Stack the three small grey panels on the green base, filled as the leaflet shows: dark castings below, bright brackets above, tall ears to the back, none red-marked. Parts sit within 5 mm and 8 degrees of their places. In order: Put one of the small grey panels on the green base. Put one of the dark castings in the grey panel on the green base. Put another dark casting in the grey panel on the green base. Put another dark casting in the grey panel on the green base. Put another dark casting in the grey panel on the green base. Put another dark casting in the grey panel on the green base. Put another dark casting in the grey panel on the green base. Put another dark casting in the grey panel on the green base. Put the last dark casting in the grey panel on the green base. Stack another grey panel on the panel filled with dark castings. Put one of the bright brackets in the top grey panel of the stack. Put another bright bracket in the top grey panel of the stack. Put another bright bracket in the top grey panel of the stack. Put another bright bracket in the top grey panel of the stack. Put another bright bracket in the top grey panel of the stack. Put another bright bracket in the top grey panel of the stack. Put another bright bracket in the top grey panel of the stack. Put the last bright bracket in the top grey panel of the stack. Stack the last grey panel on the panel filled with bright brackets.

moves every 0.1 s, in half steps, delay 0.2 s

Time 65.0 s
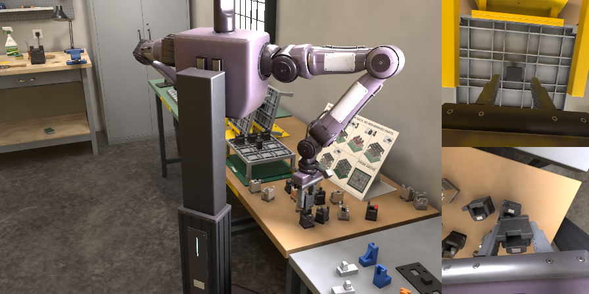C524 R573706586500600500427500432045e615575559 L508683787582549530466500594050e417598719

R517492599500472500500
R503488600500472500500
R495486602500472498500
R485482601500472498500
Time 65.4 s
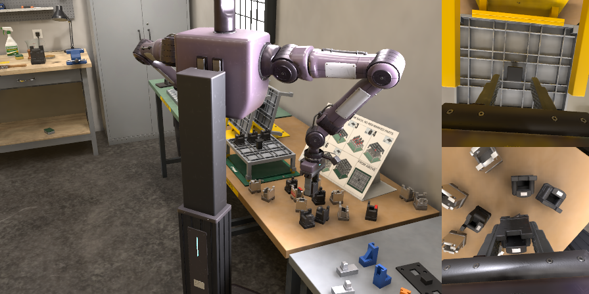C524 R579705607500600500443500418045e618587563 L508683787582549530466500594050e417598719

R477480599500472500500e518584585
R469480596500472500500e513580599
R465478596500472500500
R464478594500472500500e500558616
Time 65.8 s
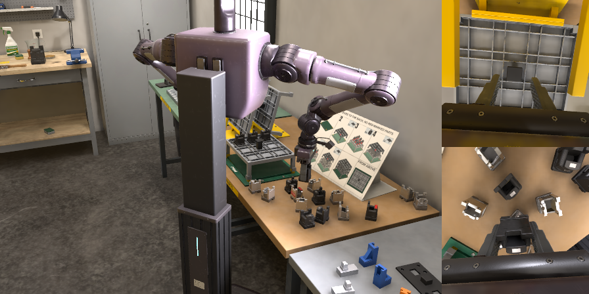C524 R576702627500600500459500409045e621601575 L508683787582549530466500594050e417598719

R465478596500472500500e499528630
R465480596500472500500e495504636
R467480596500472500500e489482634
R469482596500472500500e483464627
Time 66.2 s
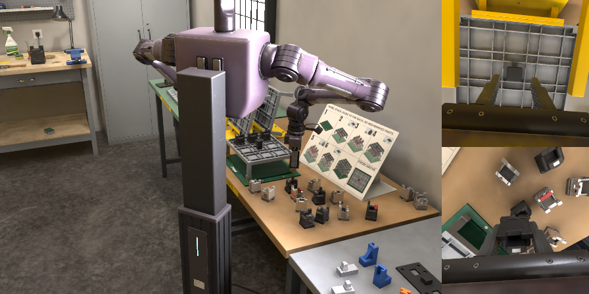C524 R569697649500600500480500402045e622612600 L508683787582549530466500594050e417598719

R469482598502472500500e476452621
R471484598502472500500e466448612
R475486599500474500500e459438605
R479490601502474500500e452452591
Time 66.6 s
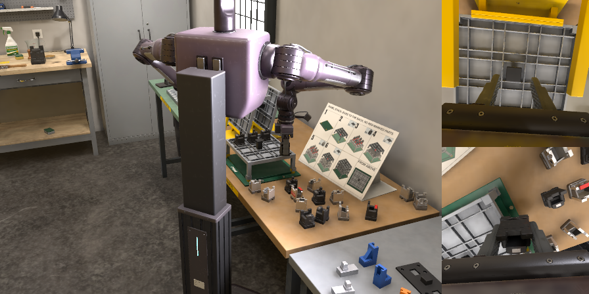C524 R562694674500600500504500400045e616603634 L508683787582549530466500594050e417598719

R481494599502472500500e449472575
R482504589502474500500
R485514579502478500500
R490520551502486500500
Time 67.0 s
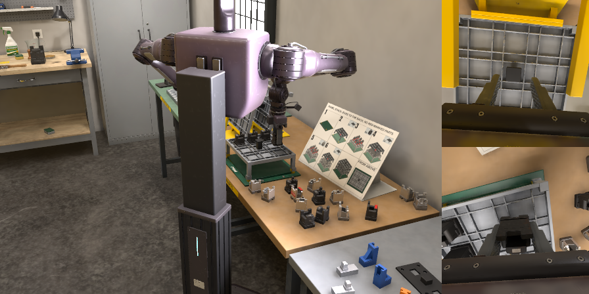C524 R557693694501600500522499402045e608596648 L508683787582549530466500594050e417597719

R496522524502492500500
R498514504
R500502496
hold
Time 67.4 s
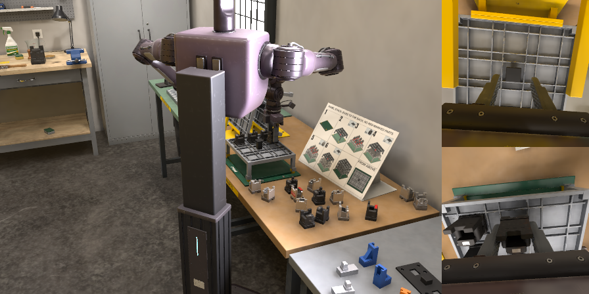C524 R555698707501600500534500406045e599598656 L508683787582549530466500594050e417597719

hold
hold
hold
hold
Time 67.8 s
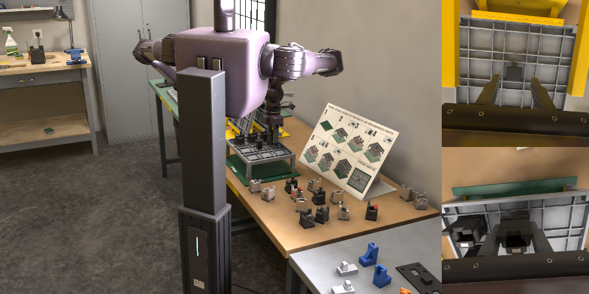C524 R555698706501600501534500406045e600598656 L508683787582549530466500594050e417597719

R502496496
hold
hold
hold
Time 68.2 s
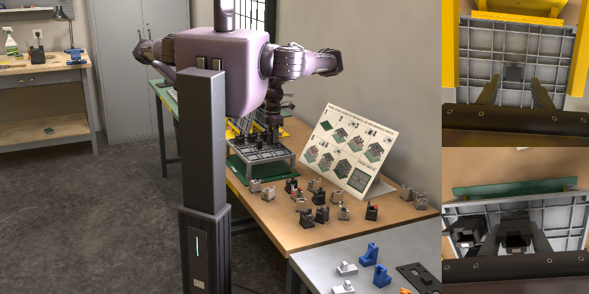C524 R555698707501600501534500406045e600598656 L508683787582549530466500594050e417597719

R502508496
R502520498
R502522498
R500516496500502500515
R500508496
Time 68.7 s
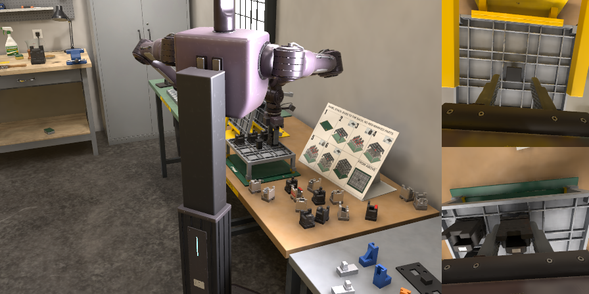C524 R555701707501600500534500406045e599600656 L508683787582548530466500594050e417597719

hold
hold
R502496496
R502478496
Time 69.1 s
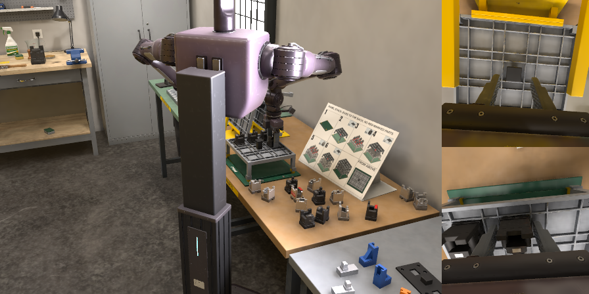C524 R555703707501600500533500406060e598601656 L508683787582548530466500594050e417597719

R500454496
R500428496500504500500
R503412492500510500500e512444501
R510416469500516500500e523432490
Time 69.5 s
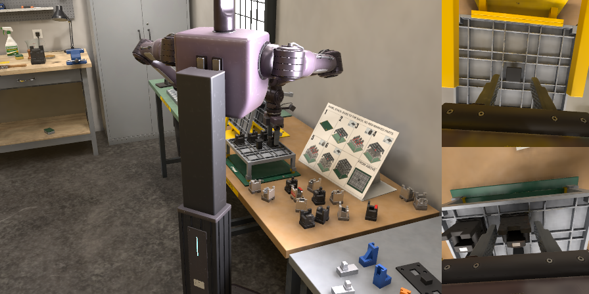C524 R555698707501600500533500406060e600598656 L508683787582548530466500594050e417597719

R518436439500522500500e538434471
R526468412500524502500e550462449
R531494398498524502500
R531512394498524500500
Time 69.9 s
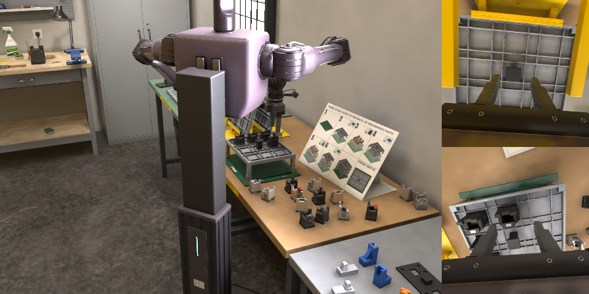C524 R557681700501600501522501402060e606585652 L508683787582548530466500594050e417597719

R531518396500522500500
R531520398500522500500
R531524398498524500500
R531528400498524500500
